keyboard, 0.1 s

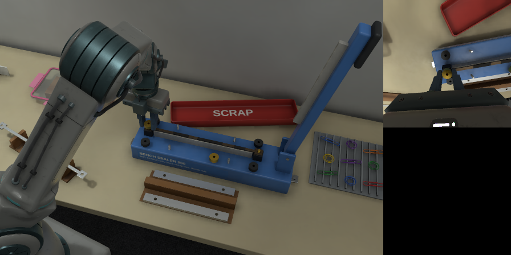R -99 853 769, 1 100 0, 93 -1 -36, 23. Base. Camera 951, 1 75 66, 100 -2 0

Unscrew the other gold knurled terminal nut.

> z11
